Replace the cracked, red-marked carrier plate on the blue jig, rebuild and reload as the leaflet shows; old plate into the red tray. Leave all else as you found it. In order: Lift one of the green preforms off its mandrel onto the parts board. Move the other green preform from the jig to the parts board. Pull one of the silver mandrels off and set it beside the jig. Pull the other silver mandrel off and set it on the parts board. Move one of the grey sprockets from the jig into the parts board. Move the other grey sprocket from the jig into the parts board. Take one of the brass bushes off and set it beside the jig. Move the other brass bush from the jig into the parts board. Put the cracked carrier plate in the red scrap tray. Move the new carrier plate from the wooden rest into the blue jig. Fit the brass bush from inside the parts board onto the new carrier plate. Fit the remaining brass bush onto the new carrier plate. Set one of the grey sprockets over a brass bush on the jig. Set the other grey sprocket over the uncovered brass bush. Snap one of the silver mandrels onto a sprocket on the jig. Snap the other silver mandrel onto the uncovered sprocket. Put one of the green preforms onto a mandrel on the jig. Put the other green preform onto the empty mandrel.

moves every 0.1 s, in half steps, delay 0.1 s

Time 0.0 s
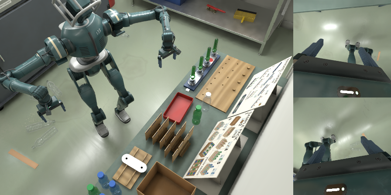C553 R343803450500600500419500441110e279761488 L512803550500600499420500440110e504758625

hold
R500494500 L500494500
R500480500e500482500 L500480500e500482500
R500464500e500464500 L500464500e500464500
R500452500e500454500 L500452500e500454500
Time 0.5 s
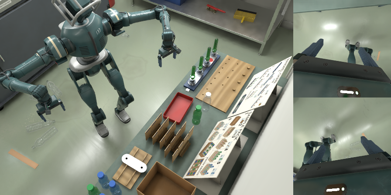C553 R343799450500600500419500441110e279758488 L512799550500600499420500440110e504755625

R500452500e500456500 L500452500e500456500
R500458500e500456500 L500456500e500456500
R500472500e498460501 L500472500e500462500
R500488500
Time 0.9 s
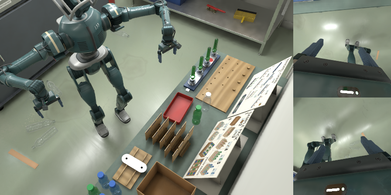C553 R343790450500600500419500441110e279749488 L512790550500600499420500440110e504746625

hold
hold
hold
hold
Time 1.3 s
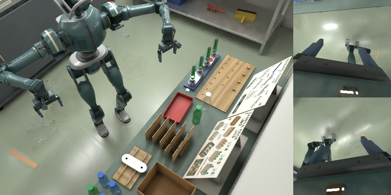C553 R343790450500600500419500441110e279748488 L512790550500600500420500440110e504745625

L500484500
L500470500
L500464500
L500470500
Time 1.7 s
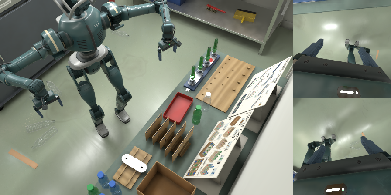C553 R343790450500600500419500441110e279748488 L512785550500600499420500441110e504744624

L500482500
hold
hold
hold
B502501500
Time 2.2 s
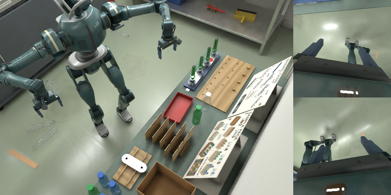C553 R343790450500600500419500441110e279748488 L512783550500600499420500440110e504744624

B510504499
B520509498
L503502498501500502500 B532514497
B541519496
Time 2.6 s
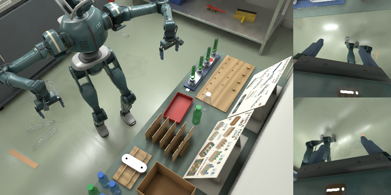C553 R349790447500600500419500442110e285748484 L518783546500600500419500441110e511744619

B549522495
B555525494
B560527494
B563528494
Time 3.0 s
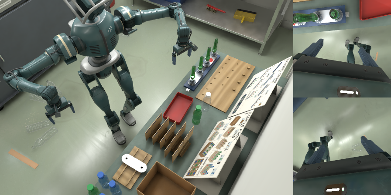C553 R365790437500600500418500443110e299748477 L536783533500600500419500442110e527744609

B563528494
B561527494
B557525495
B552523495
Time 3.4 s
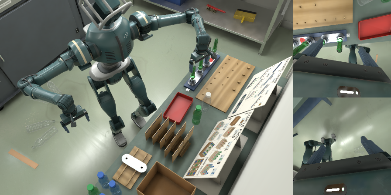C553 R388790423500600500417500444110e323748464 L560783516500600500418500443110e552744592

B544520496
B536516496
B526512497
B515507498
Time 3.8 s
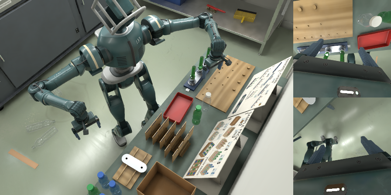C553 R403790413500600500416500445110e339748454 L576783504500600500417500444110e570744579

hold
hold
hold
hold
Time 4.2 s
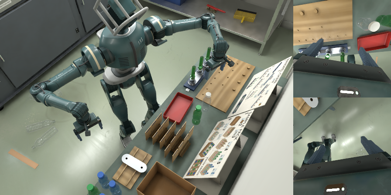C553 R404790412500600500416500445110e342748453 L578783503500600500417500445110e574744577

hold
hold
hold
L504500521500498500460
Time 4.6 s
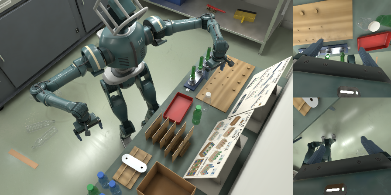C553 R404790412500600500416500445110e342748453 L578783503500600500417500445110e574744577

L509500546500494500460
L515498575500492500460
L519498592500490500460
L522498601500488500460
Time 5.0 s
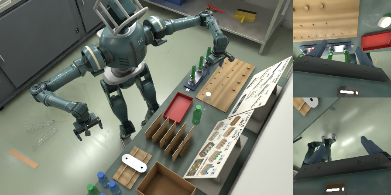C553 R405790412500600500416500445110e343748453 L581783517500600500420500440080e571745590

L522498604500488500460
L522498604501488502500
L522498604503488501500
L522498604502488499500
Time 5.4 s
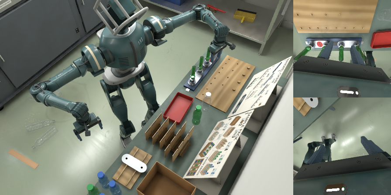C553 R405790412500600500416500445110e343748453 L586783538500600500425500433044e563746608

L522496604500488500500
L522496604500486500500e448508565
L522498604500486500500e447510556
L522500604500488500500e446506550
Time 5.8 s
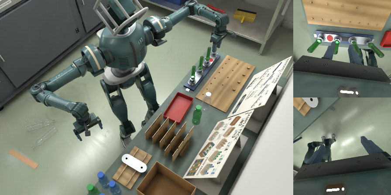C553 R404790412500600500416500445110e343749453 L590782560500600499432499427040e551747622

Re499496498 L522498604503488501500e447486547
L521498602503488501500e445464541
L521498595502488499500e449466536
L515496575500492500500e464478522
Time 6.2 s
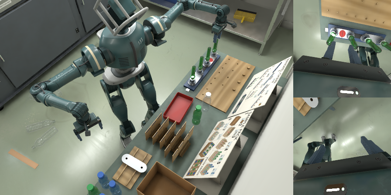C553 R405790412500600500416500445110e343748453 L595782581500600500439500421040e540743631

L511498552500494500500e476490515
L505500527
hold
hold
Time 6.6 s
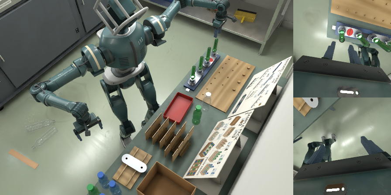C553 R405790412500600500416500445110e343748453 L596781589500600500441500419040e537741632

hold
L503520498
L507544496
L505570497
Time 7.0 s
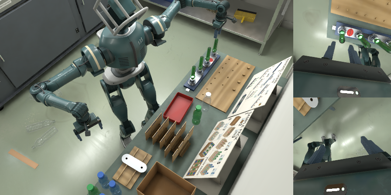C553 R404790412500600500416500445110e343748453 L597786588500600500441500419040e537742632

L502586499
L500584500
L500570500e500506500
L500552500e502508499
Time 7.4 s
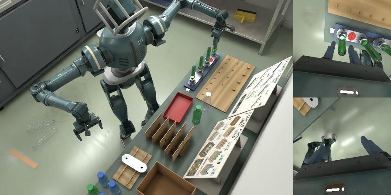C553 R404790412500600500416500445110e343748453 L597801588499600500441500419040e537742633

Re500498500 L500536500e500508500
L500518500
hold
hold
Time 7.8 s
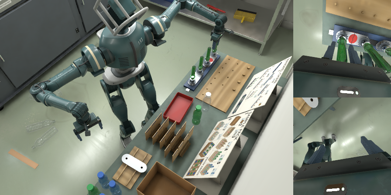C553 R405790412500600500416500445110e343748453 L597807588500600500441500419040e537743632

L500500500500498500479
L500500500
hold
hold
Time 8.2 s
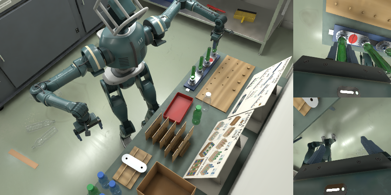C553 R405790412500600500416500445110e343748453 L597807588500600500441500419024e537743632

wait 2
L500496500500500500495
L500484500
L500472500
L500468500
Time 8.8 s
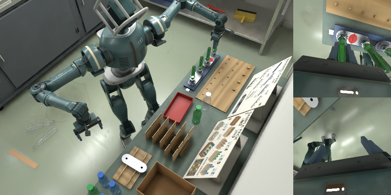C553 R405790412500600500416500445110e343748453 L597806588500600500441500419023e537743632

L500472500
L500482500
hold
hold
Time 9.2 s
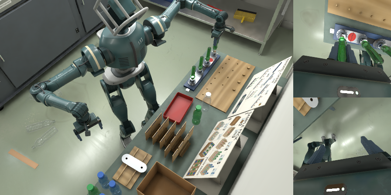C553 R405790412500600500416500445110e343748453 L597800588500600500441500419023e537742633

hold
L502480499
L507462496
L525464487
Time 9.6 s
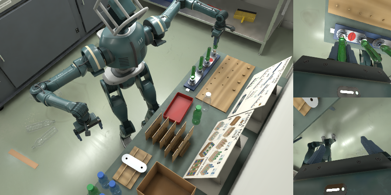C553 R405790412500600500416500445110e343748453 L598796588500600500441500419023e537742632

L548482475
L575506461
L591526453
L595544451
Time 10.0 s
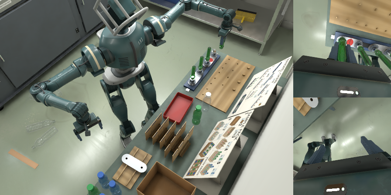C553 R405790412500600500416500445110e343748453 L612796580499600500441499419023e550743623

L588558456
L568576465
L546588479
L523582491
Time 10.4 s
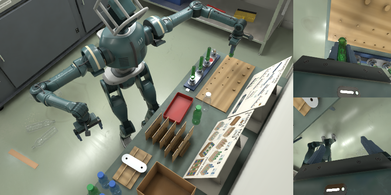C553 R405790412500600500416500445110e343748453 L626811573499600500441500419023e562746610

L509568499
L501548502
L498532501
L500516500
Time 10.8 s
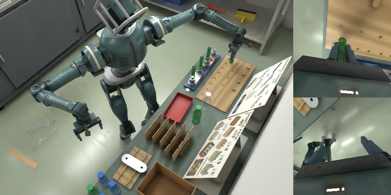C553 R405790412500600500416500445110e343748453 L627822572499600500441500419023e563748607

L500506500
hold
hold
L500502500500500500516
hold
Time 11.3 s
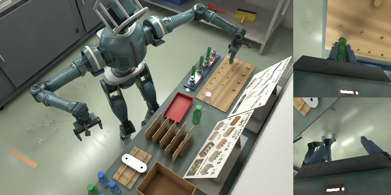C553 R404790412500600500416500445110e343748453 L627823572500600500441500419026e563748607

hold
hold
L500486500
L500462500
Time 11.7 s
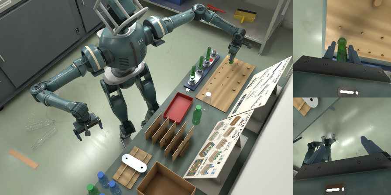C553 R405790412500600500416500445110e343748453 L627822572500600500441500419039e563748607

L500432500
L500406500
L498392501
L494386499
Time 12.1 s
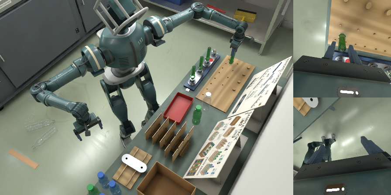C553 R405790412500600500416500445110e343748453 L627804572500600500441500419039e561746610

L476394496
L449408494e482496528
L422432491e470500542
L401456488e459502548
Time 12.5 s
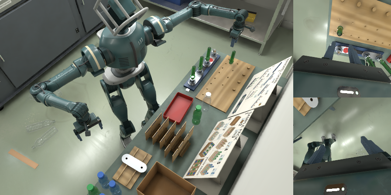C553 R405790412500600500416500445110e343748453 L617785571500600500441500419039e558745615

L390478485e454502552
L386494486
L388504486
L396508487
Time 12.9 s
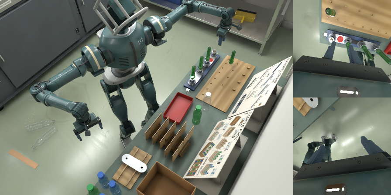C553 R405790412500600500416500445110e343748453 L597782569501600500441501419039e550745623

L418512489
L448516492
L474534495
L492560498e489502509
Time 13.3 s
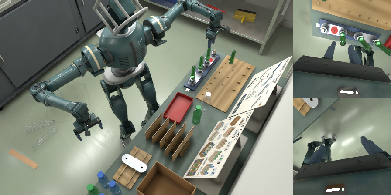C553 R404790412500600500416500445110e343748453 L583786567500600500441500419039e542745629

L498578501e491506508
L500586500
L499578498
L500558500
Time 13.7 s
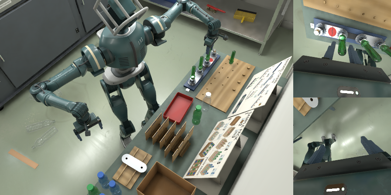C553 R405790412500600500416500445110e343748453 L582803567500600500441500419039e541745630

L500534500
L500514500
hold
hold
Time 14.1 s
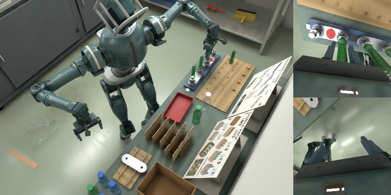C553 R404790412500600500416500445110e343748453 L582807567500600500441500419039e541745630

L500500500500500500480
hold
hold
hold
hold
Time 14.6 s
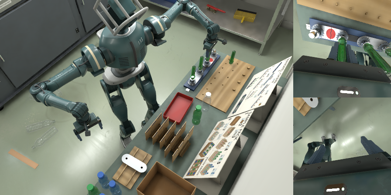C553 R404790412500600500416500445110e343748453 L582807567500600500441500419024e541745630

hold
L500492500500500500495
L500478500
L500468500
L500468500
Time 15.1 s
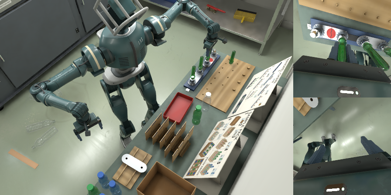C553 R405790412500600500416500445110e343748453 L582803567500600500441500419023e541745630

L500476500
hold
hold
hold
